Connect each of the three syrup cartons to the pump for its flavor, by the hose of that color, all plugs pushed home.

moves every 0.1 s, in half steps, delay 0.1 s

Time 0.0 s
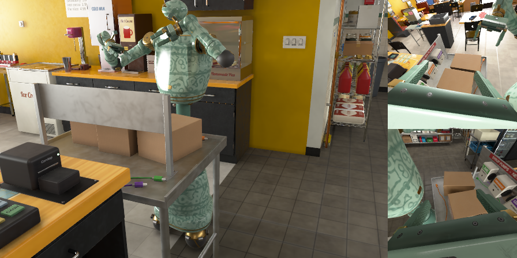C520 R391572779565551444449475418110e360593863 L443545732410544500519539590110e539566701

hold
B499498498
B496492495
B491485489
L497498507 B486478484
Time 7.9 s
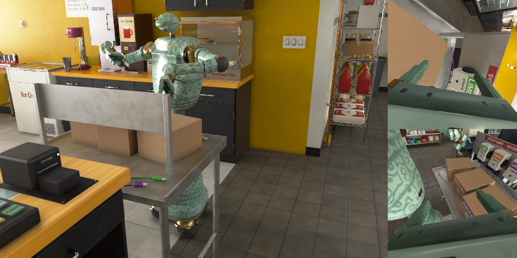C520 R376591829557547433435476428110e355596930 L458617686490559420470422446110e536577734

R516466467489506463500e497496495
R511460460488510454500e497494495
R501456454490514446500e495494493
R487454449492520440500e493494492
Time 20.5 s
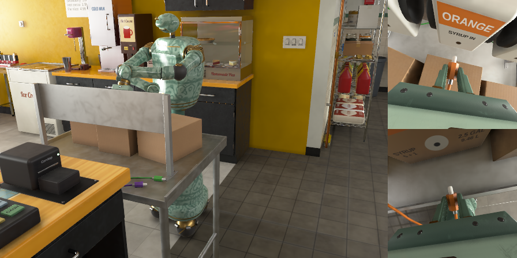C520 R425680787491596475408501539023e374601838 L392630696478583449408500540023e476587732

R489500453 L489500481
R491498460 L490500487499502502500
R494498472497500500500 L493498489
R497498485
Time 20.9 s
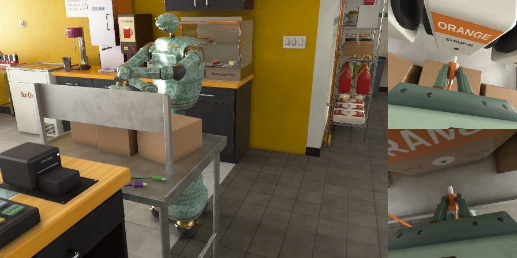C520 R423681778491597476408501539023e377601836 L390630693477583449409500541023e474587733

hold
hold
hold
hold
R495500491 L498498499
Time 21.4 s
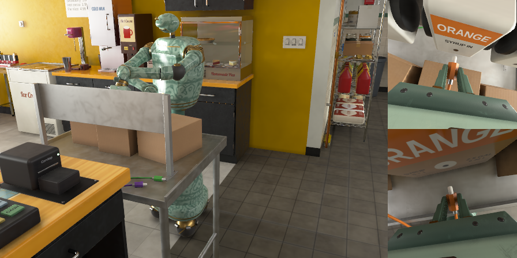C520 R423681777491596474408501539023e377601835 L390630692477583449409500541023e474587733

R489500478 L497498495
R487498469 L496496492
R485498465 L496498492
R487498469 L497498495
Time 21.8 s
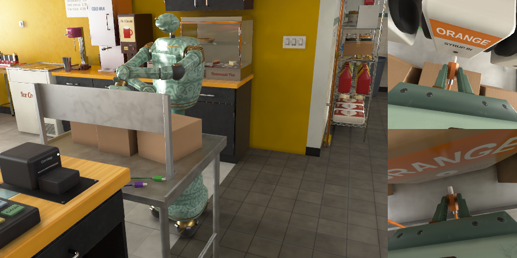C520 R420681772491596475408501539023e378601834 L389630691477583449409500541023e473587733

R490498477 L498498496
R494498485 L498498496500502500500
R496498489 L498498493
R496498492 L496498492
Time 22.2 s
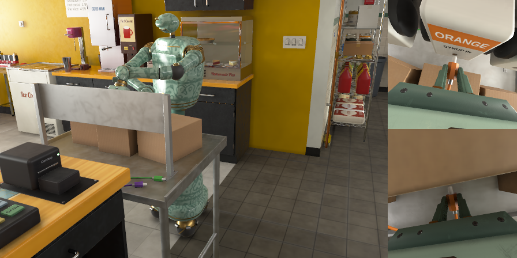C520 R418681767491596475408501539023e380601833 L389630690477583449409500542023e472587733

R496498492 L498498490
R496500489 L495498491
R494500488 L494498488
R494498485 L493498484
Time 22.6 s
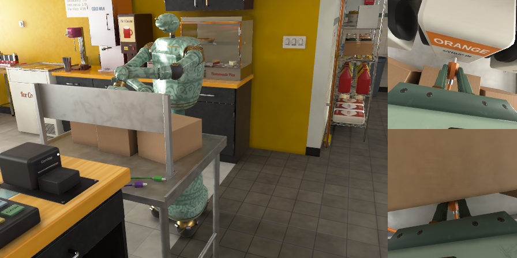C520 R417681765490596475408501539023e381601832 L388630688477583449409501542023e471586734

R490498477497500500500 L491498480
R488500470494500501500 L489498473495500503500
R488500470493500502500 L487498472
R488500470 L487498472493500502500
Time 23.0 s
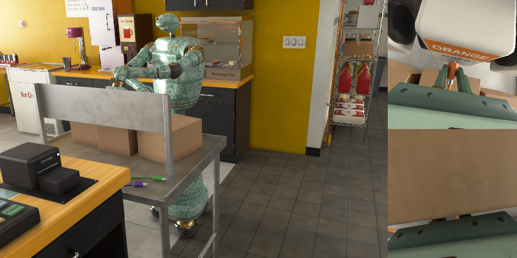C520 R417681764491596475408501540023e383602832 L387630686477583449409501541023e468586735

R486500466493500502500 L484498469492500504500
R485500465 L484498469
R486500466490498502500 L486498473
R488500470
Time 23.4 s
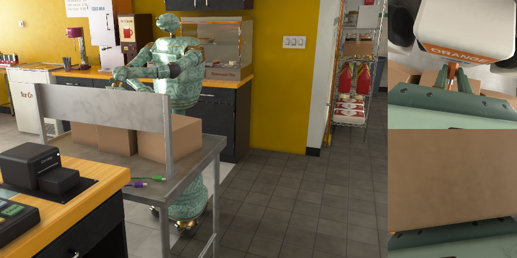C520 R416681762490596475408501540023e384602831 L387630685478583449409501541023e466586736

hold
hold
R496500489496500502500 L495498491496500505500
R503498505498500499500 L501496506500500503500
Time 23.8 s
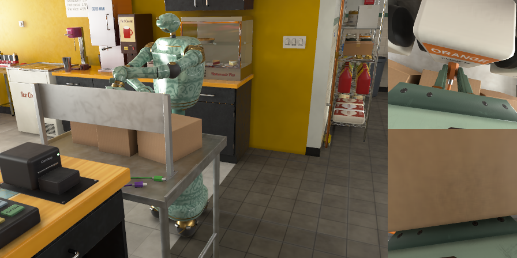C520 R416681762490596475408501540023e384602831 L387630685478583449409501541023e465586736

R504498508 L504496508
R505498507500498500500
hold
hold
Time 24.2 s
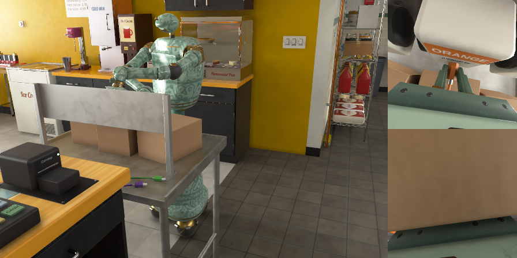C520 R416681762490596475408501540023e382602832 L387630685477583449409500541023e468586734

R503498503 L501496506
R503498503500500500515 L500498503500500500515
hold
R503498503
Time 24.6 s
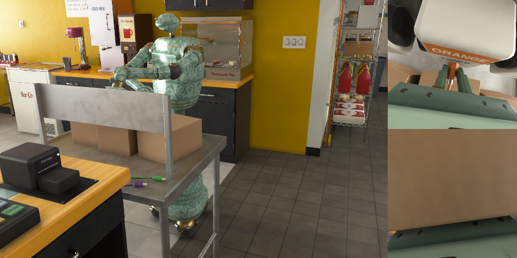C520 R416681763490596475408501540038e382602832 L387630685477583449409500541023e468586735

hold
hold
hold
L500494503
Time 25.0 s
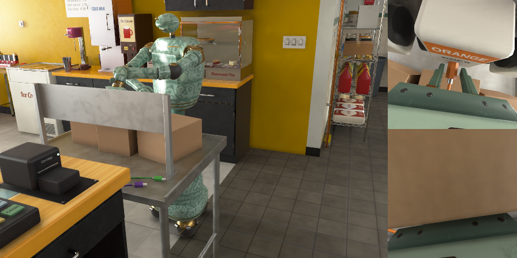C520 R416681763490596475408501540038e382602832 L387630685477583449409500541038e468586735

R500488503 L504478508
R501476506 L512458517
R502462510 L537444527500498500500
R505454517 L563442530500494500500
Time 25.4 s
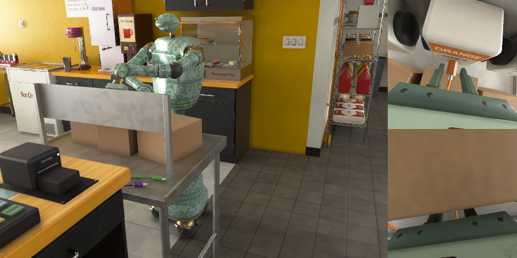C520 R416677763490596474408501540038e381600832 L388625687477583449409500541038e470585734

R508452532499506502500 L591458522500486500500
R507458549499512504500 L605478513501478498500e586484477
R502464555498518506500 L613494506501470498500
R494468552496522505500 L610504504501464498500
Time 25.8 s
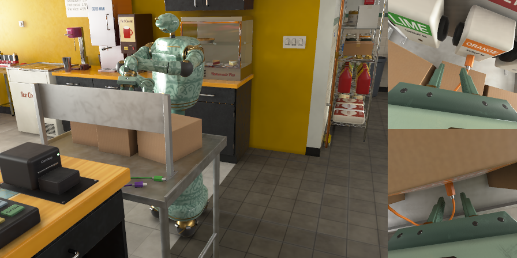C520 R418668770487596474410500544038e376594833 L407617691483582446405500531038e485582728

R489470545495524506500 L608512503501462498500
R483470540497526507500 L604518502501460498500
R481468533497524507500 L603522503500460497500
R476464527497524507500 L601526505500460497500
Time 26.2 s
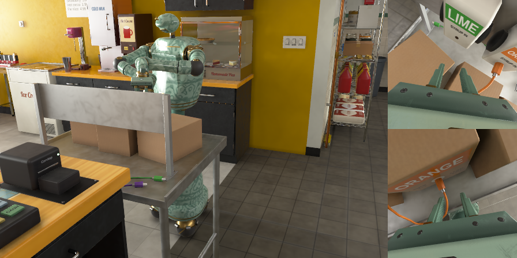C520 R415661779479594473419499559038e372588835 L428620692497582443400500504038e500580726

R471462523497524507500 L600530506501460498500
R468462521497524507500 L600530506501460498500
R468462518497524507500 L601532509501460498500
R469462516495524506500 L601532509501460498500
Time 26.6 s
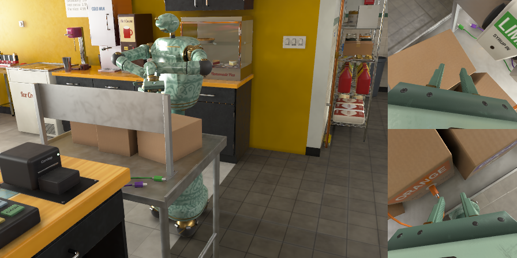C520 R409654784470592474431497572038e369580835 L449625693513582445403500477038e512580727

R469462516495526506500 L601530509500460500500
R469462519497524507500 L601528509500460500500
R470462522497524507500 L601524509501460498500
R470462525497524507500 L601520509501460498500
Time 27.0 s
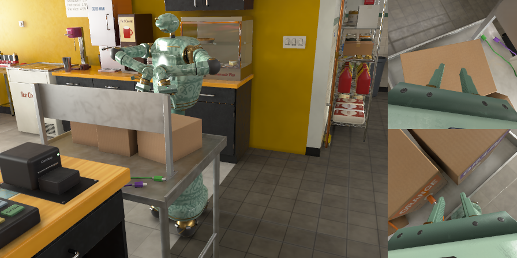C520 R403646787461589477444497583038e367572836 L469631694528582450413500451038e524580730

R471462526495524506500 L599516511501460498500
R472464529495524506500 L600512513498460499500
R473466530495524506500 L600506516498462499500
R472464529497524507500 L601500518501462498500
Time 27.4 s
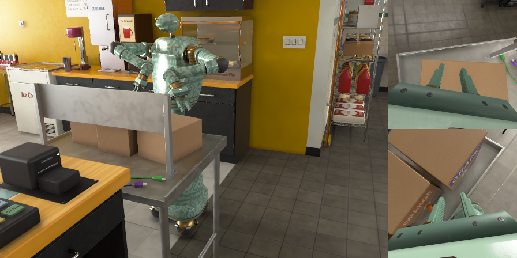C520 R397638793454587481460498591038e366562838 L490635696541582460430500429038e535578734

R468462531497524507500 L605496520501464498500
R464462532498522506500 L605492523500466500500
R462466531496518505500 L604492527500472500500
R465470528497512503500 L597494529500480500500
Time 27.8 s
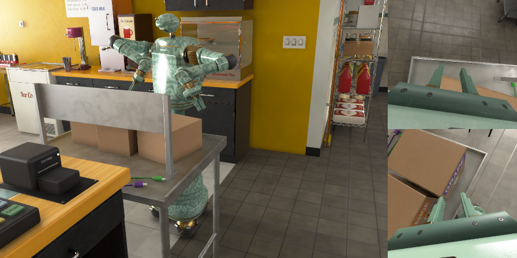C520 R390631799447584487475500597038e366552842 L512634700549582471450500413038e548575742

R471480523 L580502526501490498500
R478488518502502501500 L557508518501494498500
L531506509
R495498503 L510502503500500500500
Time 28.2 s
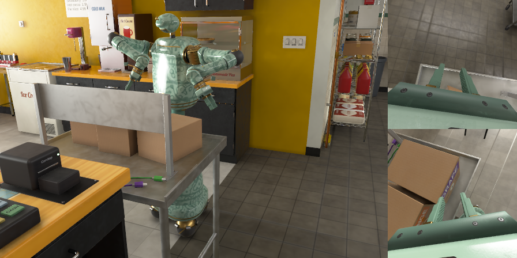C520 R384627803446583488479500598038e363548848 L527634705552582475457500410038e559571751

hold
hold
R500500500
hold
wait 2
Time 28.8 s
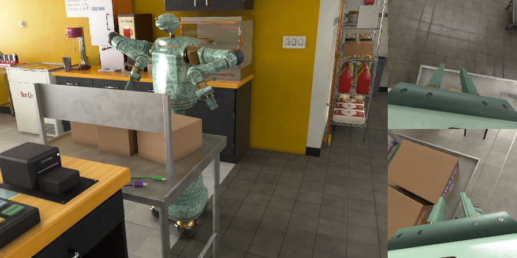C520 R384627803446583488479500598038e362548848 L527634705552582475456500410038e560570752

hold
B499502500
B498505499
B497507499
B495509499
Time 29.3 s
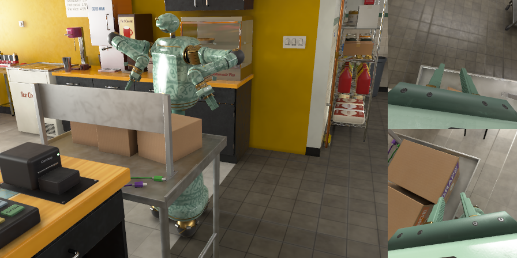C520 R385627803446583488479500598038e363548848 L528634705552582475456500410038e560570752

B494511499
B493514498
B492516497
B491518497
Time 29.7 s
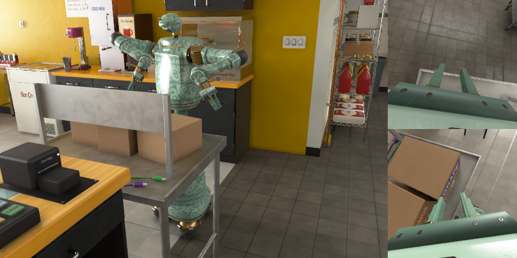C520 R390627801446583489479500598038e368548846 L532634703552582475456500410038e565570750

B490520497
B489522497
B488524496
B487526496
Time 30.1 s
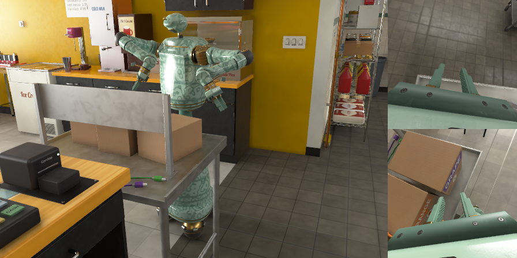C520 R398627799446583489480500598038e376548844 L540634698551582474455500411038e572570745

B486527495
B485529495
B485531495
B484533495
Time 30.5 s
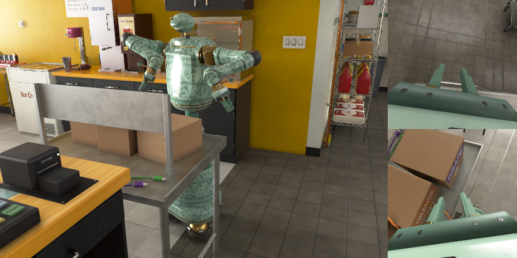C520 R410627795445583490482500598038e388548841 L550634693551582474454500411038e582570740

B483534495
B482535495
B482536495
B482537494
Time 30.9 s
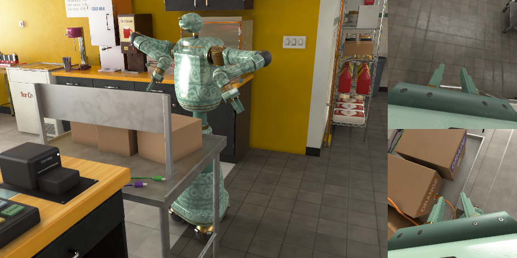C520 R424627790445583491483500599038e402548836 L562634686551582473452500412038e595570732

B481538494
B480539494
B480539494
B480540493
